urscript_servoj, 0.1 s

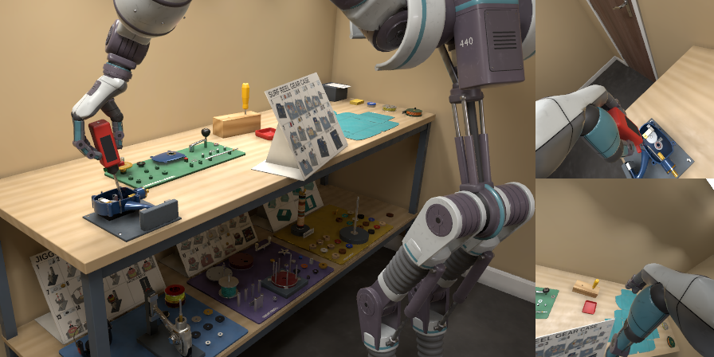R joints 119 21 -63 112 70 -114 81, 597 66 567, 0 0 -100, 100 0 0, 119, tips 21 -14 152, 30 130 154, 6 130 155. L joints 48 123 -70 109 80 -52 106, 272 827 200, 3 -21 -98, 20 -96 21, 36, tips 21 -29 153, 29 -85 154, 5 -86 154. Torso joints 501. Base. Camera -923 989 584, 83 -42 -37, -44 -90 3
servoj([2.0817, 0.3655, -1.0981, 1.9573, 1.2239, -1.9817, 1.4109]) # right
rq_move(0) # right
set_thumb([0.021, -0.014, 0.152]) # right
set_index([0.030, 0.130, 0.154]) # right
set_middle([0.006, 0.130, 0.155]) # right
servoj([0.8375, 2.1547, -1.2188, 1.9045, 1.3997, -0.9039, 1.8419]) # left
rq_move(178) # left
set_thumb([0.021, -0.029, 0.153]) # left
set_index([0.029, -0.085, 0.154]) # left
set_middle([0.005, -0.086, 0.154]) # left
set_torso([0.501])
set_base([0.000, 0.000, 0.0000])

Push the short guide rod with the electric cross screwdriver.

servoj([0.8987, 2.1239, -1.2674, 1.7595, 1.6366, -0.8800, 1.6191]) # left
rq_move(210) # left
set_thumb([0.024, -0.063, 0.142]) # left
set_index([0.029, -0.062, 0.147]) # left
set_middle([0.006, -0.074, 0.150]) # left
set_base([0.000, 0.000, -0.0003])
